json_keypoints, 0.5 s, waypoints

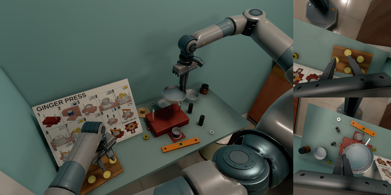R 551 -59 231, -1 -1 -100, 0 100 -1, 5. L 480 463 78, 0 -1 -100, -32 95 -1, 49. Base. Camera 52 491 841, 62 -39 -68, -56 -83 -4
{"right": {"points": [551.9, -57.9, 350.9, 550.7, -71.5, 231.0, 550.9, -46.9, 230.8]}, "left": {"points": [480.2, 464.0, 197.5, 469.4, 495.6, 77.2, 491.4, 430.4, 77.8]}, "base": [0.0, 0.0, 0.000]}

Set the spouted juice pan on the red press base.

{"right": {"points": [569.7, -19.5, 248.7, 571.1, -29.6, 128.7, 568.0, -9.9, 128.7]}, "left": {"points": [488.2, 559.4, 184.1, 474.3, 590.4, 64.0, 502.6, 527.8, 64.2]}, "base": [0.0, 0.2, 0.000]}
